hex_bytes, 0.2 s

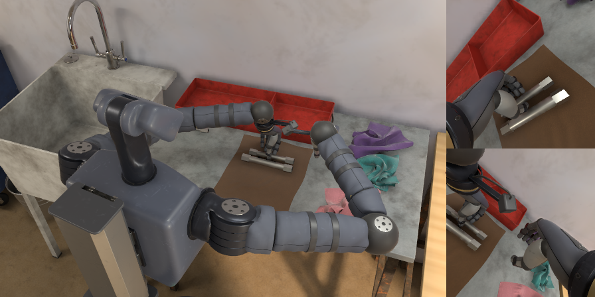R 239 1010 1069, 4 99 16, 24 -17 96, 45, tips 15 17 124, 21 77 126, 4 77 125, -13 77 121, -28 79 110. L 100 1121 1161, -12 96 -25, -42 -27 -86, 23, tips 15 -28 124, 21 -65 125, 4 -66 124, -13 -68 122, -27 -66 110. Base. Camera 1141, -4 68 73, 100 6 0

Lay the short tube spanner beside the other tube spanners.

80080080080080080087F8008008008008008008008008008008008008008008007F880877281B7F97FCBD07FE8187FF8007EC8018007F08018008008008007D9800800800800
